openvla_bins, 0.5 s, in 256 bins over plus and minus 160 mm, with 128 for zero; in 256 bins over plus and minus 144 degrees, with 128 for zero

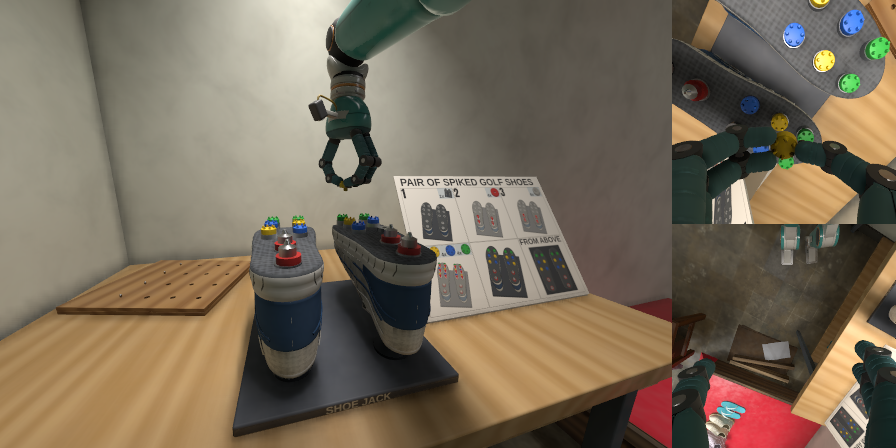R 325 -91 -6, 0 98 19, -69 -14 71, 126, tips 0 -75 146, 12 74 147, -12 74 147. L 19 -68 413, -1 98 19, -71 -14 69, 15, tips 0 18 129, 12 -14 131, -12 -13 130. Base. Head 46 11. Camera 256, 0 -98 -19

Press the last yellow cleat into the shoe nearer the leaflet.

128 128 128 128 128 128 255 128 128 128 128 128 128 128 128 128 176 156 109 128 126 128 1 128 129 129 128 128 128 128 127 128 128 128 128 128 128
